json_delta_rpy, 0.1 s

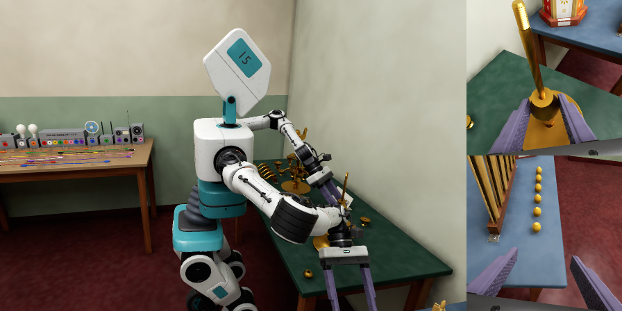R 330 -550 110, -6 -70 -71, -100 9 0, 91. L 501 -168 191, 45 -55 -71, -78 -63 0, 48. Base. Camera -93 -1013 741, 17 93 -34, 99 -17 2

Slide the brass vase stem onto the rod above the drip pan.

{"left": {"position": {"x": -0.7, "y": 0.0, "z": -12.9}, "grip": 0.30}}
